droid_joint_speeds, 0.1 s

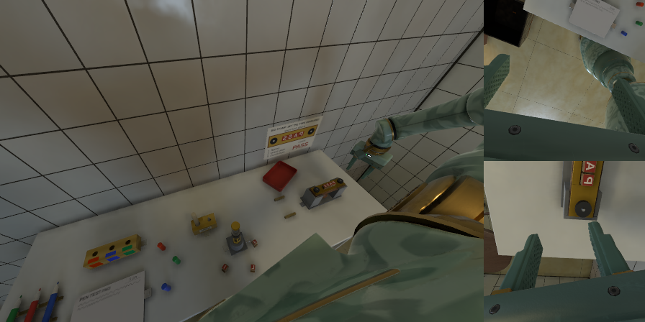R joints 2 106 -53 83 -71 49 41, 229 -673 987, 1 -1 -100, 99 12 1, 50. L joints 128 -11 72 80 -12 158 28, 341 457 1450, 0 0 -100, 0 -100 0, 110. Torso joints 449. Base. Head -31 45. Camera 103 -42 1489, 60 -37 -71, -52 -85 0

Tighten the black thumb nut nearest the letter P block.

[0.09, 0.16, -0.16, 0.13, 0.15, -0.06, -0.06, 0.54, 0.00, 0.01, 0.00, -0.01, 0.00, 0.00, 0.00, 0.00, 0.000, 0.000, 0.000, 0.00, 0.00, 0.00]
